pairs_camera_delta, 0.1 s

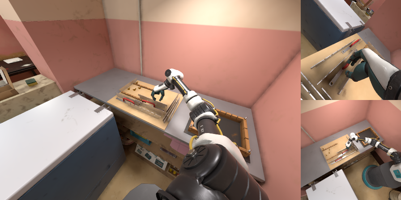R 54 -6 814, -5 79 61, -98 -16 13, 23, tips 15 28 124, 24 66 125, 6 66 125, -10 40 66, -21 39 60. Base. Head -45 38. Camera 630, 2 -77 -64

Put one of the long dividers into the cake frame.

position x=-10 y=+2 z=-3 rotation rx=+0.2 ry=+8.0 rz=+6.0 grip=-8 thumb thumb_x=+0 thumb_y=+5 thumb_z=+0 index index_x=+0 index_y=-2 index_z=+0 middle middle_x=+0 middle_y=-4 middle_z=+0 ring ring_x=+0 ring_y=+0 ring_z=+0 little little_x=+1 little_y=+0 little_z=-1
